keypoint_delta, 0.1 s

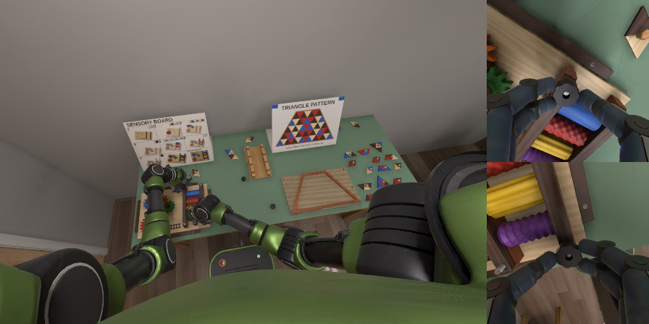R -199 938 201, 1 100 -1, 100 -1 -2, 22, tips 0 -20 145, 12 20 146, -12 19 146. L -316 940 376, 0 100 0, 80 1 61, 23, tips 0 20 145, 12 -20 146, -12 -19 146. Base. Camera 1025, 0 87 48, 100 0 0

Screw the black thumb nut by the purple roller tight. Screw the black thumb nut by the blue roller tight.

R499489498502499480499499528t500499500i500501500m500502500 L499502499493499479509500525t500492498i500506499m500506499 B500500500
